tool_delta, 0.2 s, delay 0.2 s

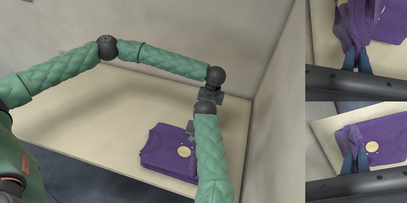R 214 919 665, 2 100 -1, -94 2 34, 9. L 285 919 867, 1 100 -1, -94 2 34, 10. Base. Camera 1192, 2 71 71, 100 -3 0

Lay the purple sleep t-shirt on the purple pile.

R501524521501500500496 L500524521501500501496 B500500500
